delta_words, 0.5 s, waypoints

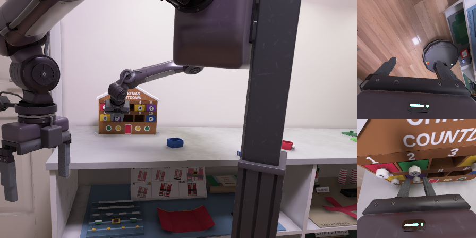R -288 284 1340, -15 71 68, 98 1 21, 35. L -255 240 501, 0 100 0, 38 0 92, 110. Base. Camera 372, 1 20 98, 100 -6 0

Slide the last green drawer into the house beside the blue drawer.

R right 18 up 5 near 89 tipaway 0 L near 1 B500500500
